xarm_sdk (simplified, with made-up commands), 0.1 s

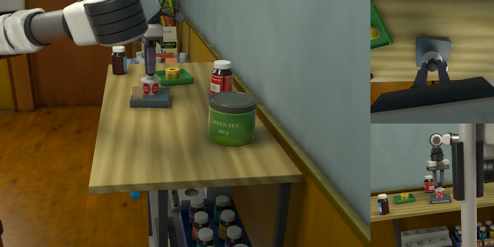R 601 61 97, 0 0 -100, 0 -100 0, 24. Base. Camera 348 -1009 394, 29 87 -39, 95 -31 1
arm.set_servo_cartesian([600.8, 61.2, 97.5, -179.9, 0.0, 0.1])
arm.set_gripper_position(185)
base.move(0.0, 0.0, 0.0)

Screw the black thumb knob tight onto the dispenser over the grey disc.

arm.set_servo_cartesian([600.7, 61.2, 96.5, -179.9, 0.0, -26.9])
arm.set_gripper_position(2)
base.move(-0.1, 0.0, 0.0)
